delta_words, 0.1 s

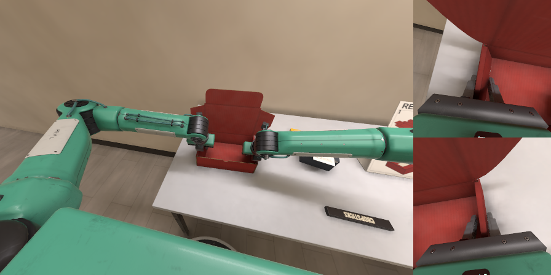R 209 521 403, 5 88 48, 99 1 -14, 24. L -18 508 435, 6 92 40, 99 1 -15, 28. Base. Camera 542, 0 72 70, 100 0 0

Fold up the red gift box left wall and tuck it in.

R right 1 down 13 away 1 tipaway 2 L left 4 down 6 away 4 tipright 1 close 8 B500500500
